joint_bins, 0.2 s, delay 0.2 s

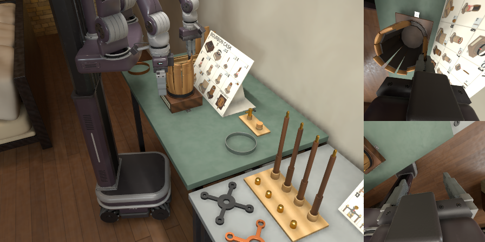R joints 48 4 20 123 0 33 -48, 249 -402 1108, 0 0 -100, 0 -100 0, 94. L joints -31 20 29 99 1 32 141, 377 -2 1043, 0 0 -100, 93 36 -1, 6. Torso joints 830. Base. Camera 299 -1392 1684, 1 80 -60, 100 -4 -4

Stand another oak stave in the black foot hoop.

128 128 128 128 128 128 128 255 128 130 129 127 128 126 128 0 128 128 128 128
